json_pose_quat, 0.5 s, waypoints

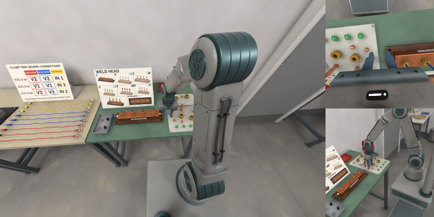R 439 97 93, 0 0 -100, -2 100 0, 34. Base. Head -2 50. Camera 1 147 678, 65 -3 -76, -4 -100 0
{"arm": {"position": [0.439, 0.097, 0.093], "rotation": [0.002, -0.012, 1.000, 0.002], "gripper": 0.034}, "base": [0.000, 0.000, 0.000], "head": [-0.043, 0.866]}

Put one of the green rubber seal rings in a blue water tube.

{"arm": {"position": [0.396, 0.030, 0.040], "rotation": [0.000, -0.012, 1.000, 0.000]}, "head": [-0.041, 0.866]}
